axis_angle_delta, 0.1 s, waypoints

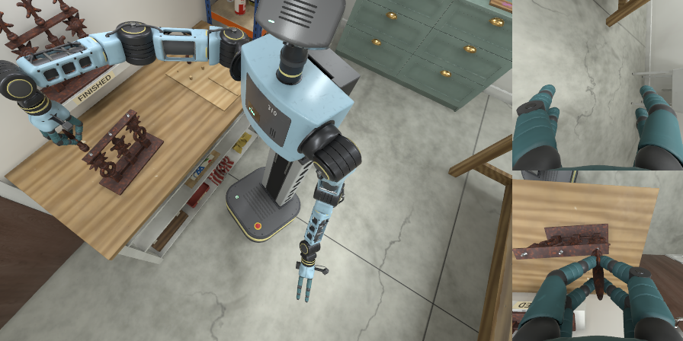R 615 -302 1172, 2 -1 -100, 91 41 1, 0, tips 19 -7 130, 19 8 131, -19 8 130, -19 -7 131. L 196 517 617, 41 59 -70, 69 30 66, 112, tips 19 66 131, 19 -66 131, -19 -66 131, -19 66 131. Base. Camera 438 329 1827, -30 -31 -90, -81 59 7

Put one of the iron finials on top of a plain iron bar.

right position: 0.2 0.1 -1.3; rotation: 0.45 0.22 -0.87 2.1; thumb: 0.0 2.4 -1.5; index: 0.0 -3.8 -2.9; middle: 0.0 -3.6 -2.8; ring: 0.0 3.6 -2.8
left position: -0.1 -0.1 0.1; rotation: 0.37 0.18 -0.91 0.6; ring: 0.0 0.0 0.0
base: 0.0 0.0 0.0
